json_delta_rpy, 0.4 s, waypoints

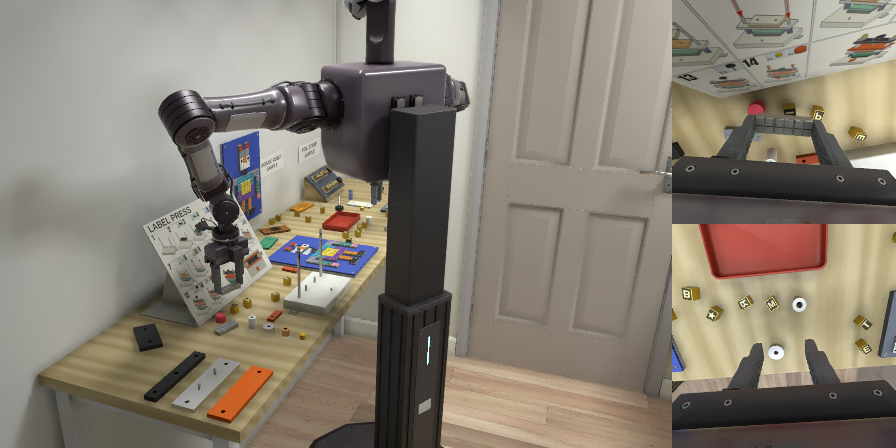R 472 -378 112, 0 0 -100, 51 -86 0, 47. L 202 373 86, 0 0 -100, 22 -97 0, 63. Base. Camera -1095 1026 766, 74 -58 -34, -61 -79 1

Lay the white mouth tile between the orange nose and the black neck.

{"right": {"position": {"x": 0.7, "y": -0.1, "z": -0.4}, "rotation": {"roll": 0.1, "pitch": 0.0, "yaw": 0.0}}, "left": {"position": {"x": 69.6, "y": -133.3, "z": -0.3}, "rotation": {"roll": 0.0, "pitch": 0.1, "yaw": 5.8}, "grip": 0.50}, "base": {"forward": 0.1, "left": -0.1, "turn_left": 0.0}}
